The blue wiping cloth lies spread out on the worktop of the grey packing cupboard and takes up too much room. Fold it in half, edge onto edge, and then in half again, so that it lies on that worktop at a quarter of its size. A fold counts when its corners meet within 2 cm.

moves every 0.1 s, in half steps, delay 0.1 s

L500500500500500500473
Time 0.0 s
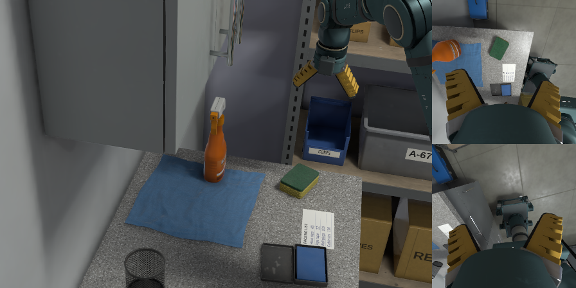C536 R678703549500600500595500469087e708610483 L572694573500600500595500469087e588610498

L487506493506500498500
L465514479516498495500
L444520465526496495500
L434524458532496492500
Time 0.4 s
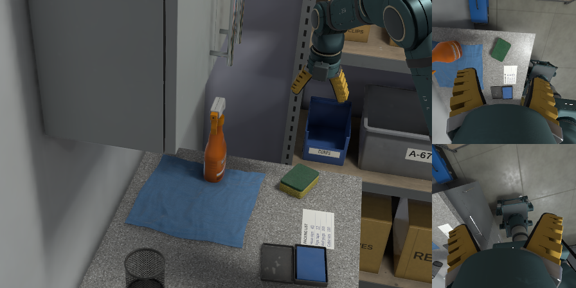C536 R678703549500600500595500469087e708610483 L567696570502600507595500470064e588610495

L428526455535496490500
L426528454535496490500
L426530454535496490500
L427530456537496491500
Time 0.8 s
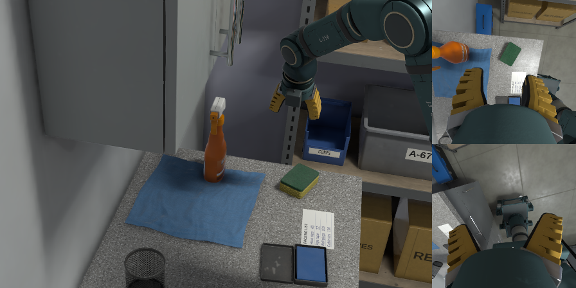C536 R678703549500600500595500469087e708610483 L553701561508595531596501473062e585608486

L424530456537496491500
L424530458535496493500
L426528464534498491500
L424526468537498491500
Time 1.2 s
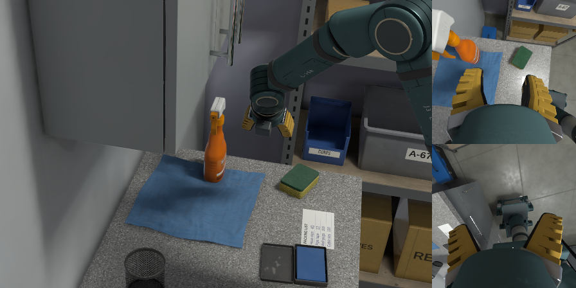C536 R678703549500600500595500469087e708610483 L537708552512583554597501476062e580610485

L420522476537496491500
L415520486537496491500
L416514500532496492500
L416508513528496493500
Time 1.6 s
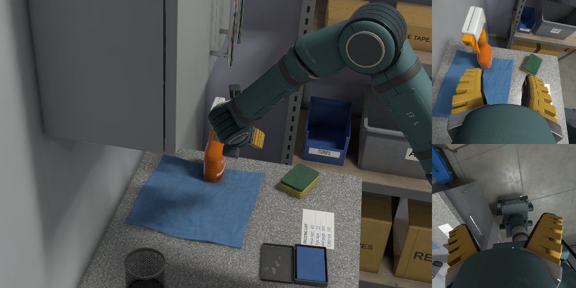C536 R678703549500600500595500469087e708610483 L520712547516566573598500479062e569618489

L431502529518498496500
L447500539
L471500538
L490500529
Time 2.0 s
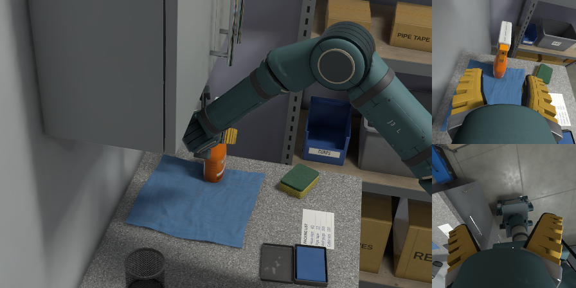C536 R678703549500600500595500469087e708610483 L507713553517558580598500480062e559629492

L501498517
L501498507
hold
hold
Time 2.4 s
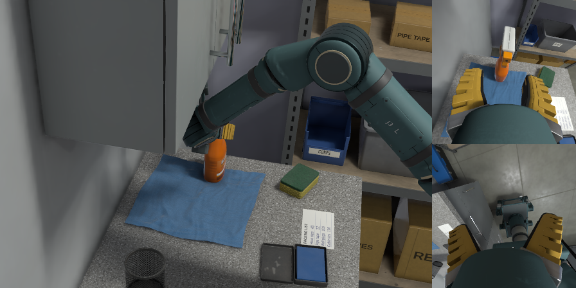C536 R678703549500600500595500469087e708610483 L506713556516558580598500480062e559630494

L502500503
L506502521
L511504543
L514506563
L515506570
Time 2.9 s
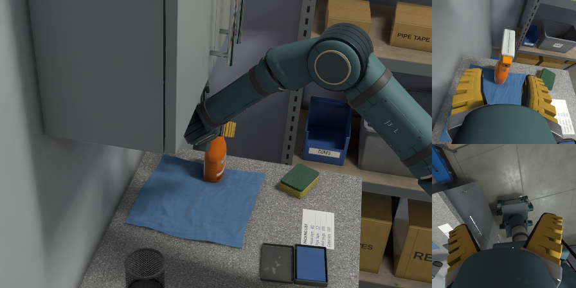C536 R678703549500600500595500469087e708610483 L507713560516558580598500480062e559631495

L513502568
L513500561
L510500548
L507500535
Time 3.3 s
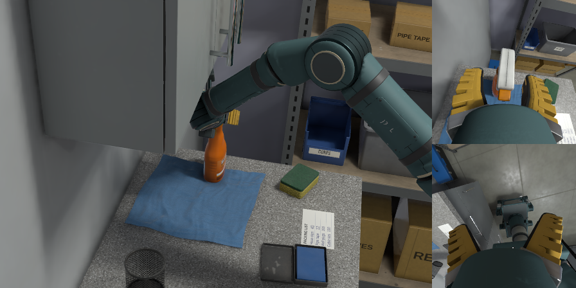C536 R678703549500600500595500469087e708610483 L510714574516558580598500480062e559634501

L504500518
hold
L500500500
L500500500502500499460
L500500500500500500460
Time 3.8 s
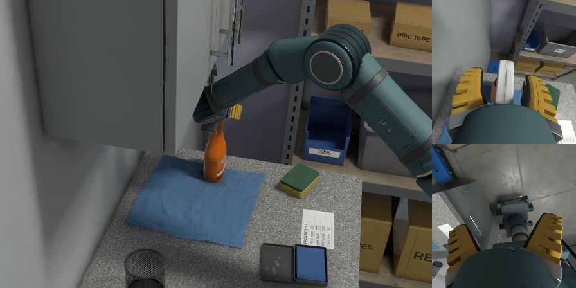C536 R678703549500600500595500469087e708610483 L511714579516558580598500480062e559635503

L500500500500500500460
hold
hold
L499500498500500500464
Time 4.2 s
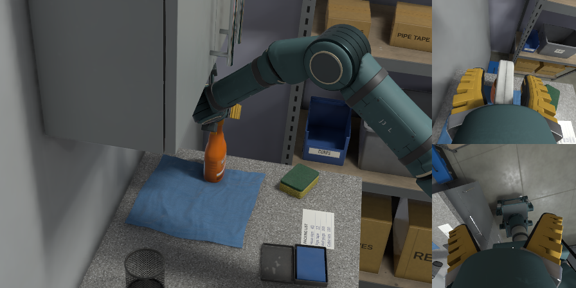C536 R678703549500600500595500469087e708610483 L511714579516557580598500480051e559635503

hold
L500500500
hold
L500500500500500500492
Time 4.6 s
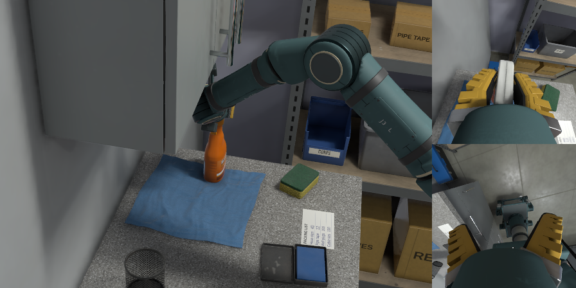C536 R678703549500600500595500469087e708610483 L511714579516557580598500480023e559635503

hold
L500502500500500500504
hold
hold
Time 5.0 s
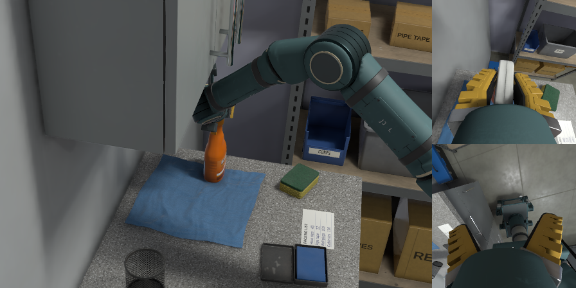C536 R678703549500600500595500469087e708610483 L511714579516557580598500480023e559635503

hold
hold
hold
L502486499
L506472495
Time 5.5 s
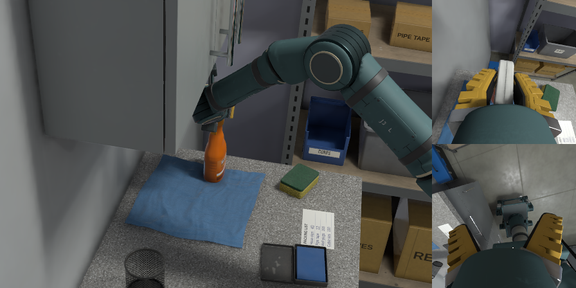C536 R678703549500600500595500469087e708610483 L511714579516557580598500480023e559635503

L519462485
L535464470
L550472453
L559486446
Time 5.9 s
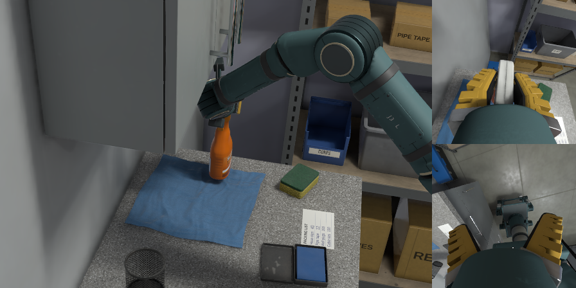C536 R678703549500600500595500469087e708610483 L516708575516558580598500480023e563629499

L566494438
L570496437
L570496434
L570498434
